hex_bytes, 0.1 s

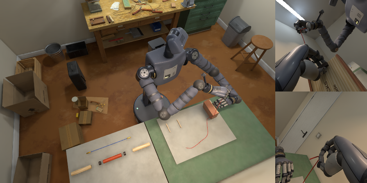R 607 920 491, 60 79 -15, 76 -62 -19, 0, tips 17 42 107, 19 51 108, 6 45 63, -10 43 56, -22 42 51. L 649 1138 529, -86 39 -33, 39 92 5, 8, tips 16 -35 123, 22 -59 125, 4 -58 125, -13 -56 121, -28 -55 109. Base. Camera 2170, 0 87 50, 100 0 0

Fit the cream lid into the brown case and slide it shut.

8A473D86082D8227D1FF6800800800800800800800800800800800800800800800800800800800800800FFF800800800800800800800800800800800800800800800800800800
